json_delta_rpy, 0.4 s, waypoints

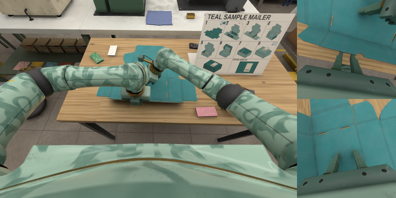R 506 27 868, 4 49 -87, 100 -7 1, 41. L 349 53 916, 6 5 -100, -5 -100 -5, 22. Base. Head 0 62. Camera 116 0 1388, 47 0 -88, 0 -100 0

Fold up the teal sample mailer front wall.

{"right": {"position": {"x": -0.8, "y": -0.7, "z": -10.1}, "rotation": {"roll": -0.7, "pitch": 0.2, "yaw": 0.1}}, "left": {"position": {"x": 47.0, "y": 0.1, "z": 0.6}, "rotation": {"roll": -3.5, "pitch": -9.7, "yaw": -0.7}}, "base": {"forward": 0.1, "left": 0.0, "turn_left": 0.0}, "head": {"pan": -0.1, "tilt": -0.1}}
